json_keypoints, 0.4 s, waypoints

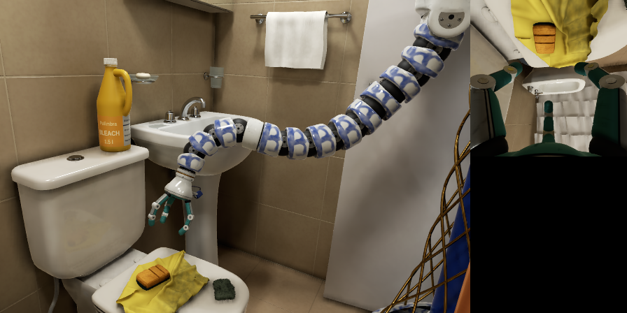R 894 -315 634, 40 25 -88, -9 97 23, 93, tips 0 -55 147, 47 27 147, -47 27 147. Camera 959 593 1130, -28 -92 -29, -96 28 5
{"arm": {"points": [846.3, -344.6, 739.8, 899.4, -369.6, 620.9, 889.4, -260.3, 647.0], "thumb": [0.0, -54.8, 146.7], "index": [47.0, 27.0, 146.7], "middle": [-47.0, 27.0, 146.8]}}

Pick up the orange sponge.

{"arm": {"points": [846.2, -344.0, 639.1, 899.4, -369.1, 520.2, 889.5, -259.7, 546.3], "thumb": [0.0, -55.4, 146.5], "index": [46.8, 27.6, 146.7], "middle": [-46.8, 27.6, 146.7]}}
